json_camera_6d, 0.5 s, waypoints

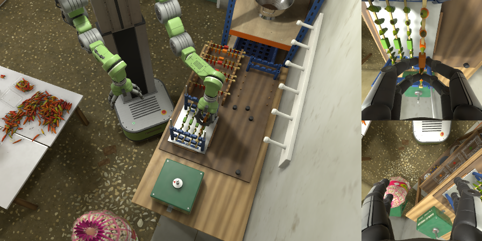R -261 -101 1310, 0 46 89, 92 -34 17, 126, tips 18 -74 147, 18 74 147, -18 74 147, -18 -74 147. L 115 5 1350, -12 70 71, 93 33 -17, 11, tips 18 14 146, 18 -13 146, -18 -7 144, -18 6 144. Base. Camera 1373, -1 -46 -89
{"right": {"position": [-0.261, -0.101, 1.310], "rotation": [-0.382, -0.822, 0.423, 0.924, -0.342, 0.171], "gripper": 0.126, "thumb": [0.018, -0.074, 0.147], "index": [0.018, 0.074, 0.147], "middle": [-0.018, 0.074, 0.147], "ring": [-0.018, -0.074, 0.147]}, "left": {"position": [0.115, 0.005, 1.350], "rotation": [0.352, -0.635, 0.687, 0.929, 0.328, -0.173], "gripper": 0.011, "thumb": [0.018, 0.014, 0.146], "index": [0.018, -0.013, 0.146], "middle": [-0.018, -0.007, 0.144], "ring": [-0.018, 0.006, 0.144]}, "base": [0.000, 0.000, 0.000]}

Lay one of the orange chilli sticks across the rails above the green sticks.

{"right": {"position": [-0.261, -0.101, 1.310], "rotation": [-0.383, -0.821, 0.424, 0.924, -0.342, 0.172], "gripper": 0.126, "thumb": [0.018, -0.074, 0.147], "index": [0.018, 0.074, 0.147], "middle": [-0.018, 0.074, 0.147], "ring": [-0.018, -0.074, 0.147]}, "left": {"position": [0.107, -0.031, 1.327], "rotation": [0.252, -0.665, 0.703, 0.964, 0.234, -0.124], "gripper": 0.013, "thumb": [0.018, 0.015, 0.146], "index": [0.018, -0.015, 0.146], "middle": [-0.018, -0.010, 0.144], "ring": [-0.018, 0.010, 0.144]}, "base": [0.000, 0.000, 0.000]}
